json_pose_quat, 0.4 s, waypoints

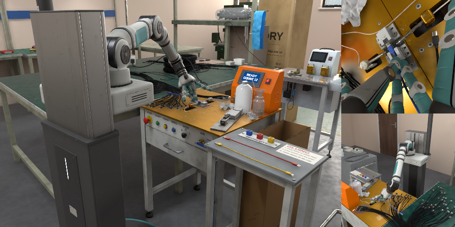R 710 104 809, -2 -59 -81, 14 80 -59, 0, tips 0 -5 150, 106 -35 135, 6 5 151, -7 5 151, -108 -35 134. Base. Camera -571 -832 1277, 71 62 -33, 66 -75 -1
{"arm": {"position": [0.710, 0.104, 0.809], "rotation": [0.013, 0.072, 0.948, -0.311], "gripper": 0.000, "thumb": [0.000, -0.005, 0.150], "index": [0.106, -0.035, 0.135], "middle": [0.006, 0.005, 0.151], "ring": [-0.007, 0.005, 0.151], "little": [-0.108, -0.035, 0.134]}, "base": [0.000, 0.000, 0.000]}

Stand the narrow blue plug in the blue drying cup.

{"arm": {"position": [0.709, 0.102, 0.820], "rotation": [0.012, 0.072, 0.947, -0.312], "thumb": [0.000, 0.007, 0.144], "index": [0.107, -0.035, 0.135], "middle": [-0.002, -0.002, 0.146], "ring": [0.002, -0.001, 0.145]}}
